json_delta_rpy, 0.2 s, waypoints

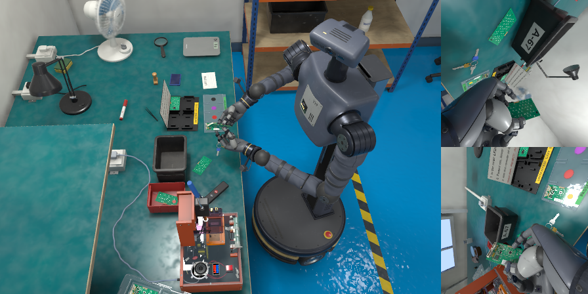R 408 -213 201, 75 66 -1, 40 -47 -79, 19, tips 15 23 124, 15 69 125, 7 45 62, -10 43 56, -22 42 51. L 420 -184 188, 41 -69 60, -41 45 80, 27, tips 15 -17 125, 15 -76 126, 7 -44 74, -10 -40 66, -21 -39 59. Base. Camera 760 838 1542, -19 -56 -81, -95 32 0

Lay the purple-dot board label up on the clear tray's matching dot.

{"right": {"position": {"x": -2.7, "y": -9.5, "z": 4.0}, "rotation": {"roll": -0.3, "pitch": 0.0, "yaw": 0.0}, "grip": 0.04, "thumb": {"thumb_x": 0.4, "thumb_y": 11.6, "thumb_z": -3.1}, "index": {"index_x": 1.5, "index_y": -11.5, "index_z": -2.8}, "middle": {"middle_x": 0.0, "middle_y": 0.0, "middle_z": -0.1}, "ring": {"ring_x": -0.1, "ring_y": 0.3, "ring_z": -0.3}, "little": {"little_x": 0.7, "little_y": -0.7, "little_z": 0.3}}, "left": {"position": {"x": 6.7, "y": 26.0, "z": -8.4}, "rotation": {"roll": 1.2, "pitch": -1.9, "yaw": -0.8}, "thumb": {"thumb_x": -0.1, "thumb_y": -0.4, "thumb_z": 0.0}, "index": {"index_x": -0.1, "index_y": -0.2, "index_z": 0.0}, "middle": {"middle_x": 0.0, "middle_y": 0.0, "middle_z": 0.1}, "ring": {"ring_x": 0.0, "ring_y": 0.1, "ring_z": 0.0}, "little": {"little_x": 0.5, "little_y": -0.3, "little_z": -0.8}}, "base": {"forward": 0.1, "left": 0.0, "turn_left": 0.0}}
